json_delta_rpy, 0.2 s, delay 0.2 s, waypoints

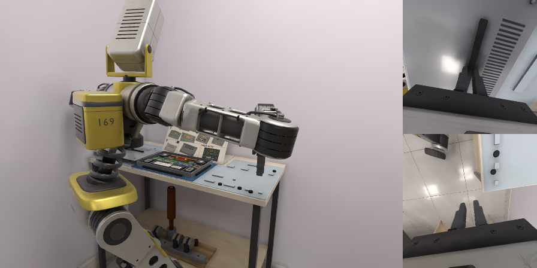R 388 -300 132, 0 0 -100, 88 47 0, 18. L 257 561 40, 0 -1 -100, 91 41 0, 13. Base. Camera -273 -786 427, 61 76 -20, 78 -62 3

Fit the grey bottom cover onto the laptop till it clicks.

{"right": {"position": {"x": -0.6, "y": -1.2, "z": 0.2}, "rotation": {"roll": -0.2, "pitch": 0.3, "yaw": -0.1}}, "left": {"position": {"x": 15.2, "y": -37.8, "z": 55.1}, "rotation": {"roll": -0.5, "pitch": -0.3, "yaw": -0.3}, "grip": 0.06}}
